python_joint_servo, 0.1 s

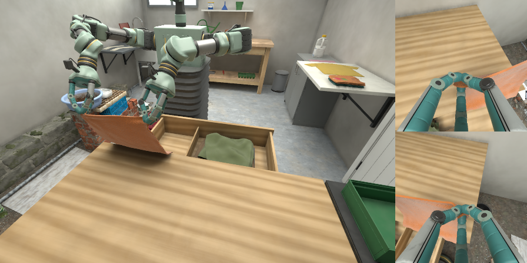R joints 107 26 -111 78 -118 52 -25, 742 -125 1070, 68 19 -71, -12 -93 -36, 0, tips 0 -4 148, 5 4 148, -9 7 147. L joints 102 27 -102 78 -125 60 -30, 743 119 1070, 68 -18 -71, 12 -93 35, 0, tips 0 6 147, 6 -2 147, -9 -5 148. Torso joints 363. Base. Camera 1180 382 1358, -80 -19 -57, -24 97 1
right.servo_j([1.874, 0.458, -1.946, 1.369, -2.066, 0.914, -0.435])
right.gripper.move(0.000)
right.move_thumb(0.000, -0.004, 0.148)
right.move_index(0.005, 0.004, 0.148)
right.move_middle(-0.009, 0.007, 0.147)
left.servo_j([1.783, 0.466, -1.776, 1.356, -2.182, 1.045, -0.518])
left.gripper.move(0.000)
left.move_thumb(0.000, 0.006, 0.147)
left.move_index(0.006, -0.002, 0.147)
left.move_middle(-0.009, -0.005, 0.148)
torso.move(0.363)
base.move(0.000, 0.000, 0.000)

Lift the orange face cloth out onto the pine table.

right.servo_j([1.831, 0.430, -1.939, 1.288, -2.048, 0.881, -0.473])
right.gripper.move(0.052)
right.move_thumb(0.000, 0.030, 0.121)
right.move_index(-0.032, -0.019, 0.107)
right.move_middle(0.029, -0.017, 0.109)
left.servo_j([1.746, 0.437, -1.769, 1.275, -2.168, 1.007, -0.553])
left.gripper.move(0.052)
left.move_thumb(0.000, -0.027, 0.122)
left.move_index(-0.033, 0.019, 0.107)
left.move_middle(0.032, 0.019, 0.107)
